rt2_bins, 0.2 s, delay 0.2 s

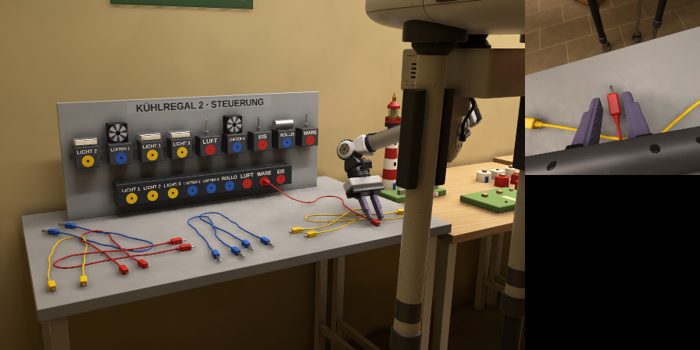R 599 -162 29, -66 5 -75, 7 100 2, 28. Base. Camera -535 809 508, 86 -45 -24, -46 -89 0

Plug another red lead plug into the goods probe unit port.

0 128 128 128 128 128 128 255 128 128 128
